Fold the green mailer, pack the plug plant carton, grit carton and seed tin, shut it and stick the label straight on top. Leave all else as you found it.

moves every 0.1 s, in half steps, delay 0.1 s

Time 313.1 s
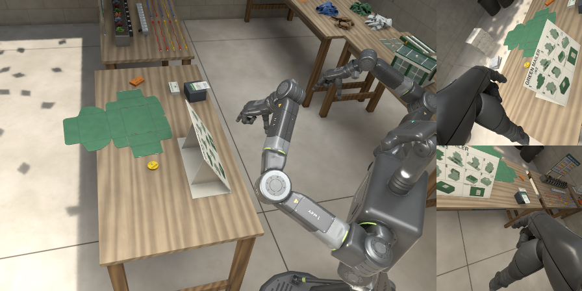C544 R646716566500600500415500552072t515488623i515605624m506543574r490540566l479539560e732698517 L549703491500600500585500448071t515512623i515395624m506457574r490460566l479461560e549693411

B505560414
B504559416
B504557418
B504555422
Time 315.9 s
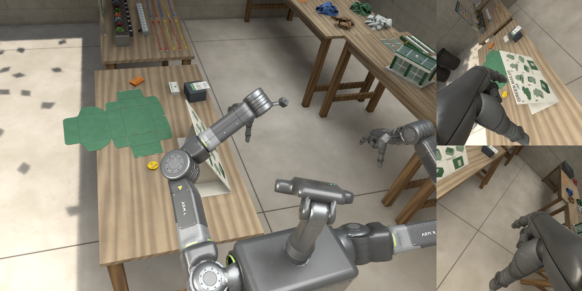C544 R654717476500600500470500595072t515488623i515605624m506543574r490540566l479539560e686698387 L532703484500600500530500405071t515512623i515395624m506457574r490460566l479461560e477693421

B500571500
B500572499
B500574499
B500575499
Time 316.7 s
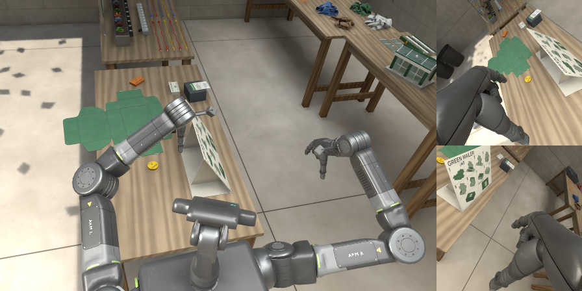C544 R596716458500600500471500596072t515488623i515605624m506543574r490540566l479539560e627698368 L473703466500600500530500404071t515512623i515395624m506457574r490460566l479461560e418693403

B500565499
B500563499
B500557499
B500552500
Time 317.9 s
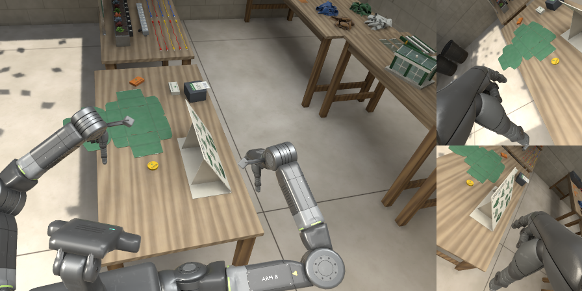C544 R545716442500600500471500596072t515488623i515605624m506543574r490540566l479539560e580698353 L423703450500600500529500404071t515512623i515395624m506457574r490460566l479461560e372693389

B500507489
B500513481
B500518475
B500523468
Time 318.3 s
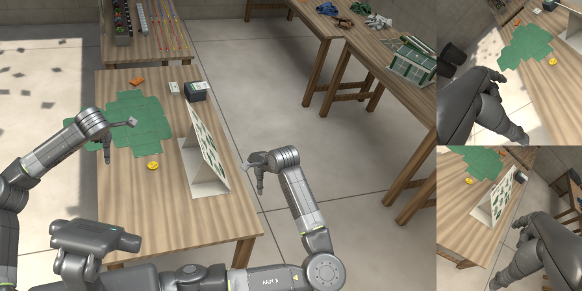C544 R547717437500600499475500597072t515488623i515605624m506543574r490540566l479539560e577698345 L426703451500600500525500403071t515512623i515395624m506457574r490460566l479461560e370693391

B501527462
B502531455
B502535449
B502539444
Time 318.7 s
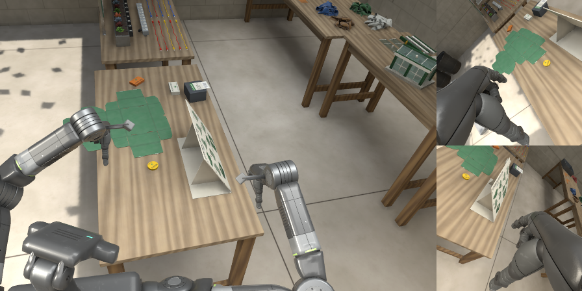C544 R547716422500600500486500599072t515488623i515605624m506543574r490540566l479539560e566698326 L428703449500600500514500401071t515512623i515395624m506457574r490460566l479461560e366693398

B502543437
B503546433
B503549429
B503552425
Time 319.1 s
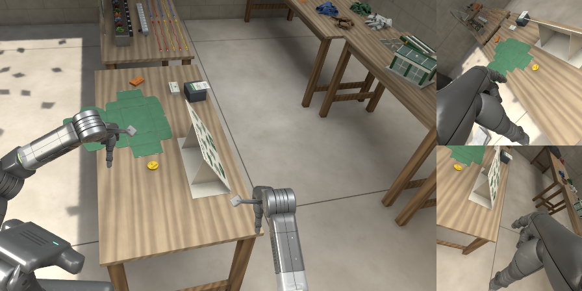C544 R545716398500600500505500600072t515488623i515605624m506543574r490540566l479539560e544698299 L433703447500600500495500400071t515512623i515395624m506457574r490460566l479461560e363693409

B504554422
B505556419
B505558416
B504558415
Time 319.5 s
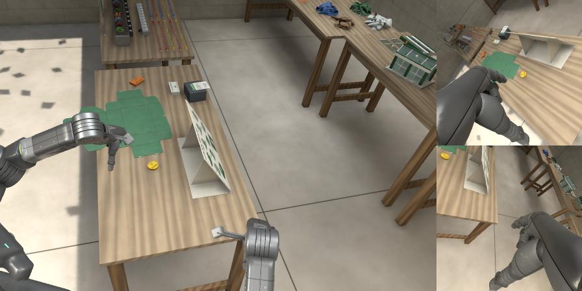C544 R536716369500600500528500596072t515488623i515605624m506543574r490540566l479539560e512698273 L438703443500600500472500404071t515512623i515395624m506457574r490460566l479461560e361693422

B505560412
B505560414
B505560414
B504560413
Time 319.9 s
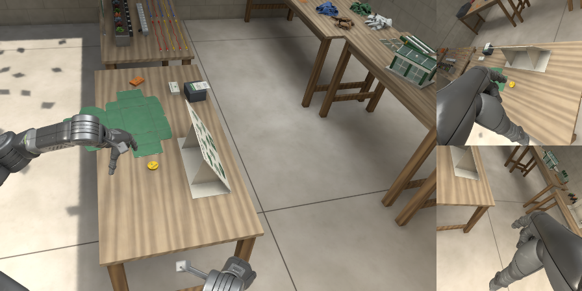C544 R519716341500600500551500586072t515488623i515605624m506543574r490540566l479539560e471698255 L443703438500600500449500414071t515512623i515395624m506457574r490460566l479461560e363693437

B505558414
B505558416
B504557418
B503554422
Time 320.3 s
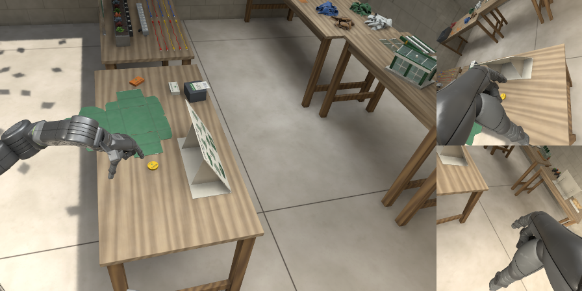C544 R496716319500600500571500570072t515488623i515605624m506543574r490540566l479539560e429698247 L446703431500600500429500429071t515512623i515395624m506457574r490460566l479461560e369693450

B504552424
B504549429
B503546434
B502543438
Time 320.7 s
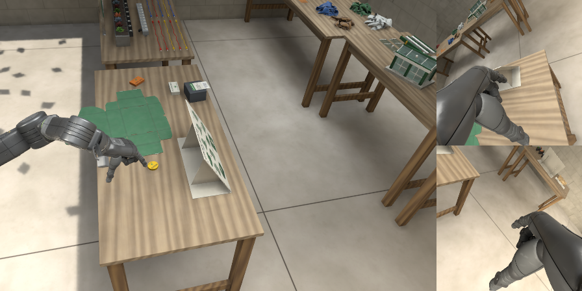C544 R472716305500600500585500553072t515488623i515605624m506543574r490540566l479539560e391698249 L447703425500600500416500446071t515512623i515395624m506457574r490460566l479461560e376693460

B502539444
B502535449
B501531455
B501526461
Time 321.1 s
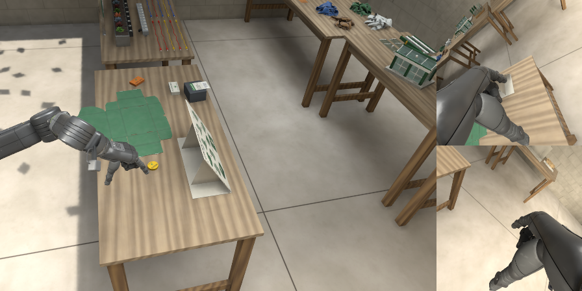C544 R453716298500600500592500539072t515488623i515605624m506543574r490540566l479539560e366698255 L448703421500600500408500461071t515512623i515395624m506457574r490460566l479461560e382693466

B501522467
B501518474
B500513482
B500507489
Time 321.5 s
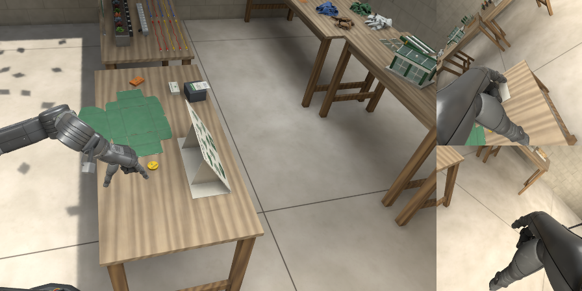C544 R442716296500600500595500531072t515488623i515605624m506543574r490540566l479539560e352698260 L448703418500600500405500469071t515512623i515395624m506457574r490460566l479461560e386693468

B500503496
B500504500
B500508500
B500514499
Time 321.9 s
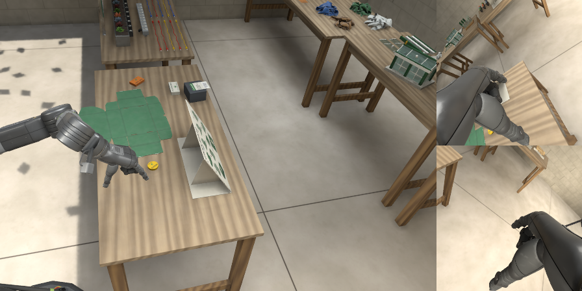C544 R440717295500600500596500529072t515488623i515605624m506543574r490540566l479539560e351698262 L448703418500600500405500470071t515512623i515395624m506457574r490460566l479461560e386693470

B500521499
B500527499
B500532498
B500537498
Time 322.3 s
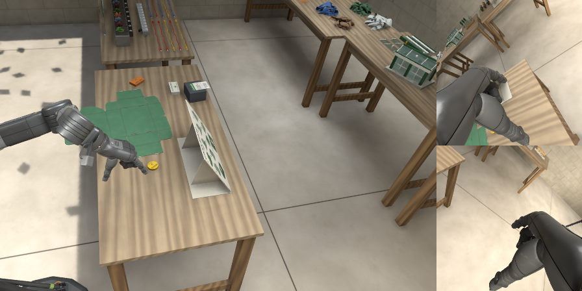C544 R437716305500600500596500529072t515488623i515605624m506543574r490540566l479539560e347698272 L445703427500600500404500471071t515512623i515395624m506457574r490460566l479461560e383693481

B500543498
B500548498
B500552497
B500555497
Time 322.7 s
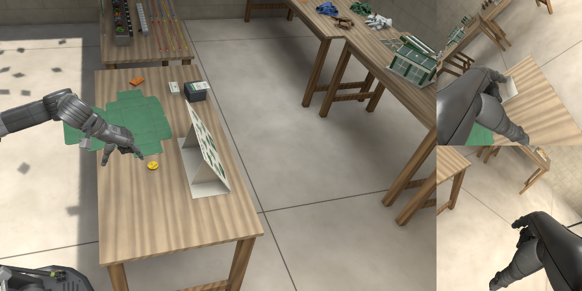C544 R431717321500600500596500529072t515488623i515605624m506543574r490540566l479539560e341698290 L440703443500600500404500471071t515512623i515395624m506457574r490460566l479461560e378693499

B500560497
B500564497
B501567496
B501569496
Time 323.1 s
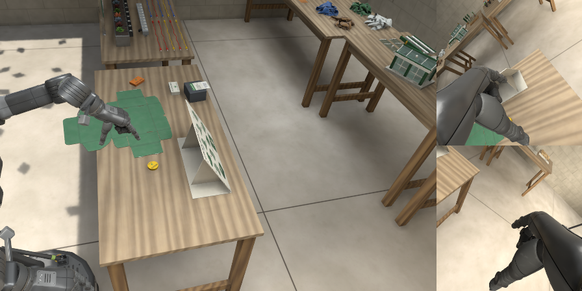C544 R423716345500600500596500528072t515488623i515605624m506543574r490540566l479539560e332698315 L433703467500600500404500472071t515512623i515395624m506457574r490460566l479461560e371693523

B500571496
B500574496
B500575496
B501576496
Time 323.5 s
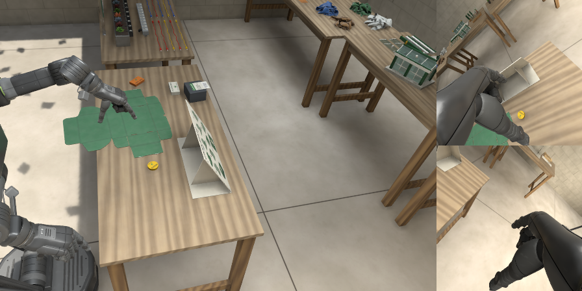C544 R413716373500600500596500527072t515488623i515605624m506543574r490540566l479539560e322698344 L425703495500600500404500473071t515512623i515395624m506457574r490460566l479461560e364693552

B500577496
B500576496
B500577496
B501575496
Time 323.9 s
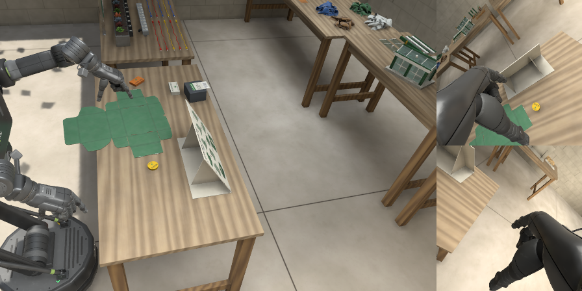C544 R404716403500600500597500525072t515488623i515605624m506543574r490540566l479539560e312698375 L417703525500600500403500474071t515512623i515395624m506457574r490460566l479461560e356693582

B501574496
B500572496
B500570496
B500567497
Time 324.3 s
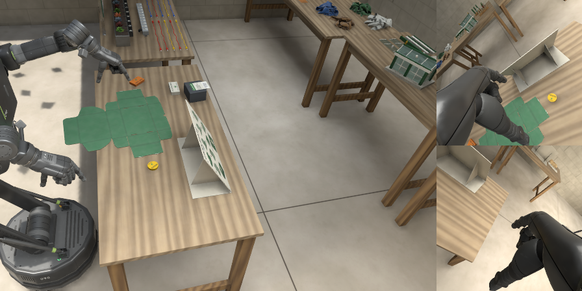C544 R395716432500600500597500524072t515488623i515605624m506543574r490540566l479539560e303698405 L410703553500600500403500476071t515512623i515395624m506457574r490460566l479461560e350693611

B501564497
B500560497
B500557497
B500552497
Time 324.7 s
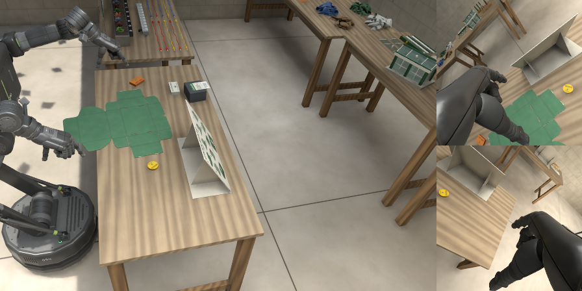C544 R388716457500600500597500523072t515488623i515605624m506543574r490540566l479539560e296698430 L403703578500600500403500476071t515512623i515395624m506457574r490460566l479461560e344693636

B501547497
B500543498
B500538498
B500533498
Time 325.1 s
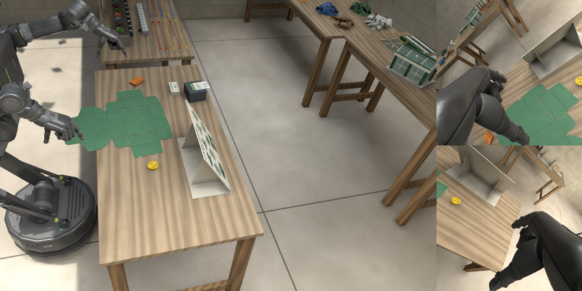C544 R383716475500600500597500523072t515488623i515605624m506543574r490540566l479539560e291698448 L399703596500600500403500477071t515512623i515395624m506457574r490460566l479461560e341693653

B500527498
B500522499
B500516500
B500510500
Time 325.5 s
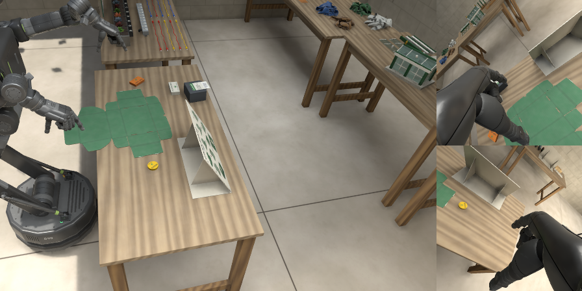C544 R379716485500600500598500522072t515488623i515605624m506543574r490540566l479539560e288698457 L397703606500600500403500478071t515512623i515395624m506457574r490460566l479461560e339693662

hold
hold
hold
hold
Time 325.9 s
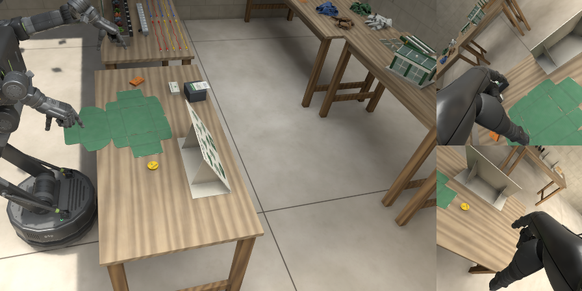C544 R379716486500600500598500522072t515488623i515605624m506543574r490540566l479539560e288698458 L396703608500600500403500478071t515512623i515395624m506457574r490460566l479461560e339693663

hold
hold
hold
hold
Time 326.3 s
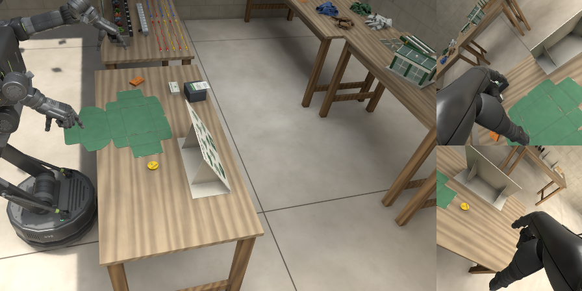C544 R379716487500600500598500522072t515488623i515605624m506543574r490540566l479539560e288698458 L396703608500600500403500478071t515512623i515395624m506457574r490460566l479461560e339693664

hold
hold
hold
hold
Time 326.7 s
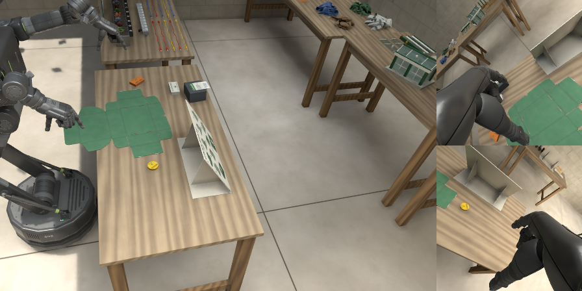C544 R379716486500600500597500522072t515488623i515605624m506543574r490540566l479539560e288698458 L396703608500600500403500478071t515512623i515395624m506457574r490460566l479461560e339693663

hold
hold
hold
hold
hold
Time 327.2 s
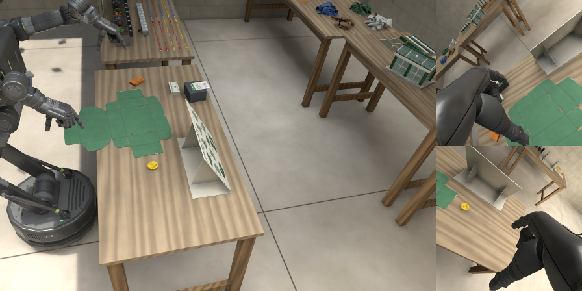C544 R379716486500600500597500522072t515488623i515605624m506543574r490540566l479539560e288698458 L396703608500600500403500478071t515512623i515395624m506457574r490460566l479461560e339693664

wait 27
B501502500
B506510497
B514522493
B521533489
